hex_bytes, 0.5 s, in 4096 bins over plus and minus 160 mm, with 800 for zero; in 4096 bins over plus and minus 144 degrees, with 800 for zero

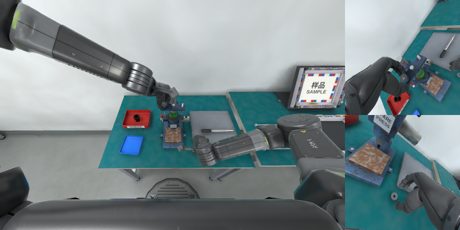R 134 642 257, 0 100 0, 17 0 99, 44, tips 15 17 124, 24 76 126, 6 76 125, -10 40 66, -21 39 59. L -39 387 359, 0 100 0, -43 0 -90, 30, tips 15 -24 124, 23 -69 126, 6 -69 125, -10 -40 66, -21 -40 59. Base. Head 0 52. Camera 1443, 0 79 61, 100 0 0

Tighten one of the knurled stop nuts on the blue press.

7F17FB7FF80080080089E80080080080080080080080080080080080080080080081D7F07FF7FE8044B0AFE800800800800800800800800800800800800800800800800800800800800
